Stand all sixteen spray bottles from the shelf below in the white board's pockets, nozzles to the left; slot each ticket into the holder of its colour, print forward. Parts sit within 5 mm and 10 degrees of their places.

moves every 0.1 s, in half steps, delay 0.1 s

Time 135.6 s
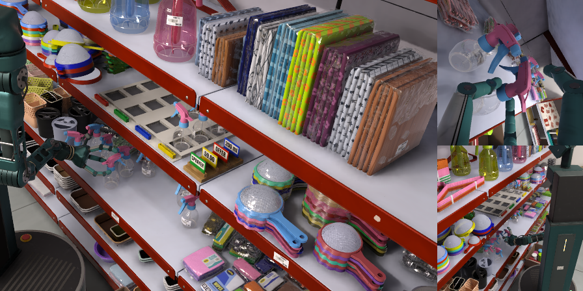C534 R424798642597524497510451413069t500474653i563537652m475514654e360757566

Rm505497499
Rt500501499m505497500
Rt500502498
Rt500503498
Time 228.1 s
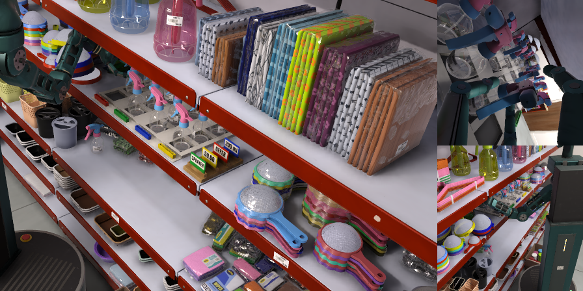C534 R442707682587525457472451417076t500467651i563537652m473516654e374715635

Rm495503499
Rm496502499
Rm496502499
hold
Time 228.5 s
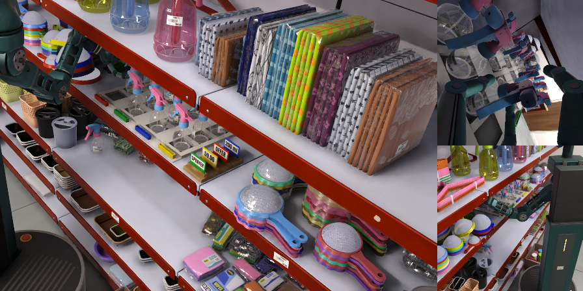C534 R441707682587525457472451417084t500460652i563537652m467519653e374715635

hold
hold
R497476501503492499500
R492456507504484497500t500499500
R476450517504474495500
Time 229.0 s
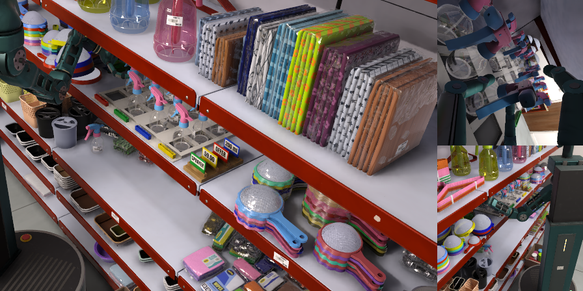C534 R441704682588525460475453416085t500460652i563537652m466520653e374715634

R459460525503466493500
R442478519503462493500
R433498501501462494500
R428518479501460494500
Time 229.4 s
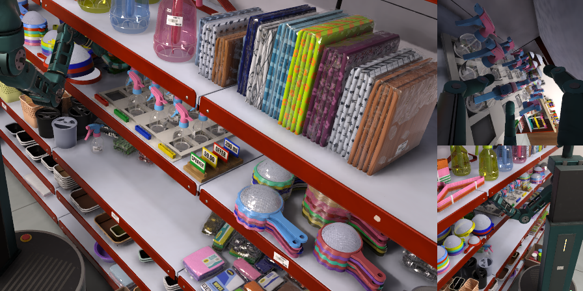C534 R432698687596522483494455411086t500459652i563537652m466520653e368721629

R426532460498460495500
R428542447498462495500
R428548441498462495500
R430550438501462494500
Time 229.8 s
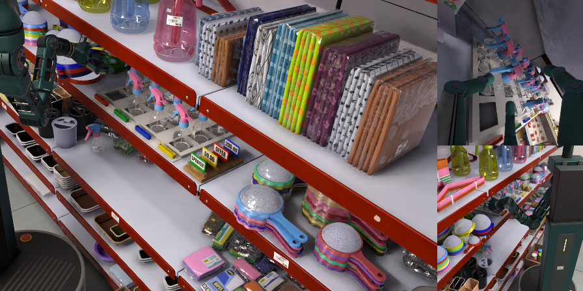C534 R417704679598518511518455413086t500459652i563537652m466520653e362735608

R430548438501462494500
R430548438503462495500
R433550441502462496500
R434554448502462496500
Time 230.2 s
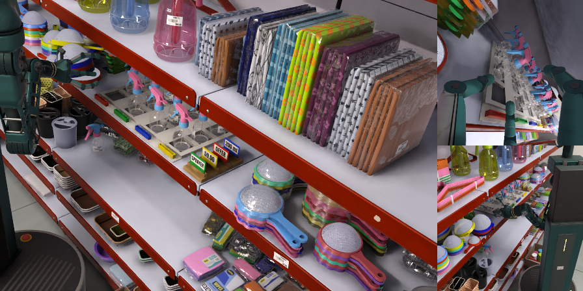C534 R402714667591514539540454421086t500459652i563537652m466520653e360742577

R437558456499462497500
R447570468497462501500
R459584480495462502500
R470600494493464501500m499500500
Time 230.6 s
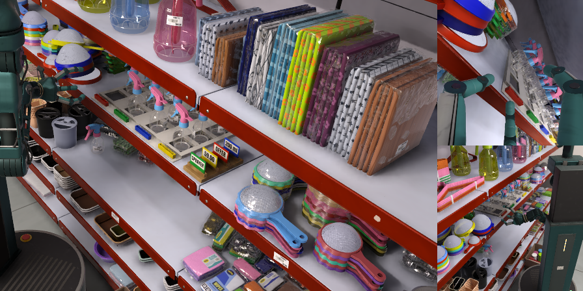C534 R389727660577513562560453435086t500459652i563537652m466520653e364739551

R477608502493468501500
R480612508495472502500
R480612510496474500500
R481610515496478500500
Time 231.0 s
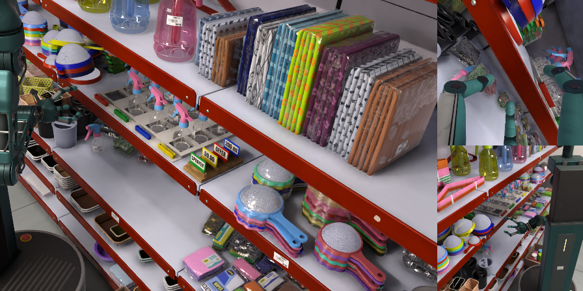C534 R384750661562517577573451452086t500459652i563537652m465520653e360736542

R484608523497480501500
R493604537496484503500
R502602547495486502500
R510596558495486502500
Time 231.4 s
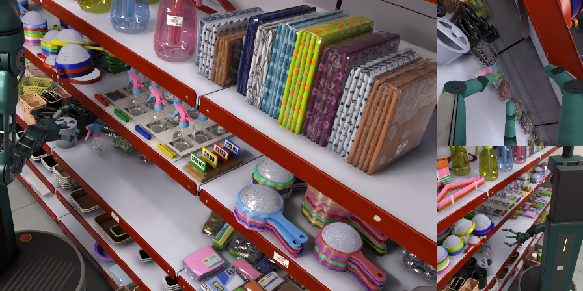C534 R382772666552519583578451462086t500459652i563537652m465520653e358739550

R517592561494488504500
R519582558496490505500
R518572551496490503500
R514558540496492503500
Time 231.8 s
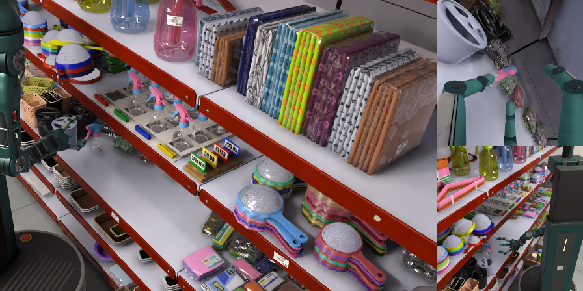C534 R385791679545522586582451470086t500459652i563537652m465520653e359742567

R509540527496494503500
R505522513
hold
hold
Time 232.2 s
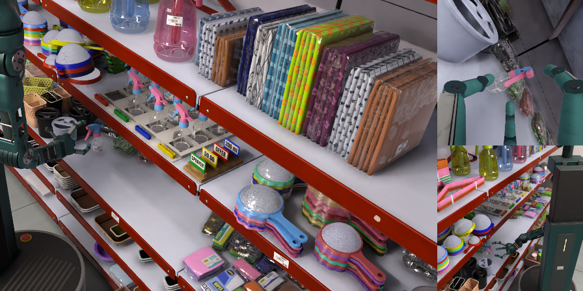C534 R387798684542524588583452473086t500459652i563537652m465520653e361742574

hold
hold
R513502519500498500500
R526502537500496500500
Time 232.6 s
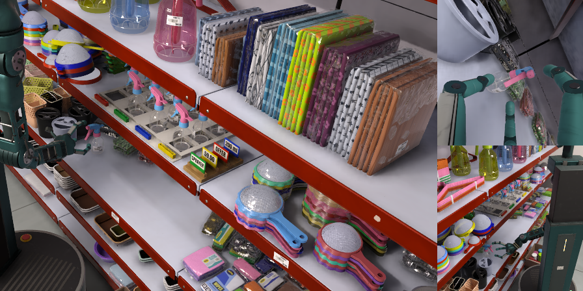C534 R387798684542524588584452474086t500459652i563537652m465520653e361742575

R537500551
R538500554
R537500553
R531500546
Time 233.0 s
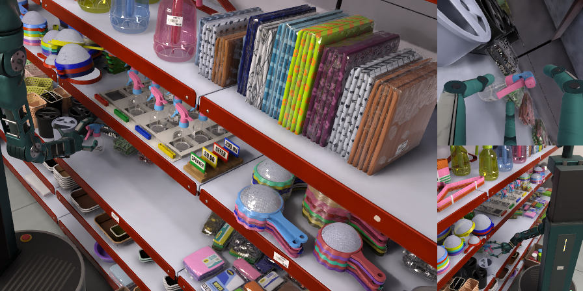C534 R394798694540524588584452475086t500459652i563537652m465520653e366741588

R526500535
R517500524
R508500511
hold
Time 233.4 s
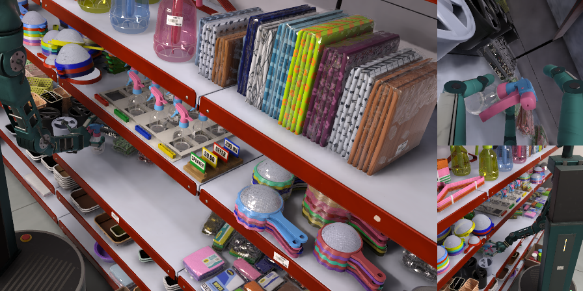C534 R399798701540524588584452475086t500459652i563537652m465520653e370739595

R500498500
hold
Rt500507501m506497500
Rt500506501m503498501
Rt500506501m503498501
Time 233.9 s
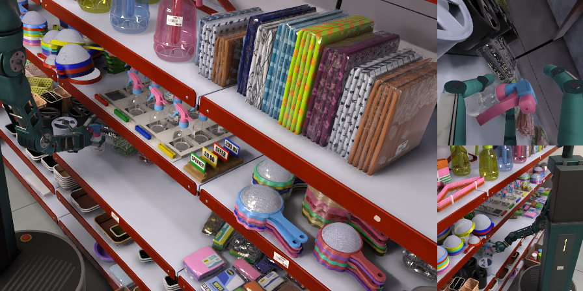C534 R399798701540524588584452475083t500463652i563537652m467519653e370739595

Rt500507500m503498501
Rt500508500m504497501
Rt500508499m505497500
Rm505497500
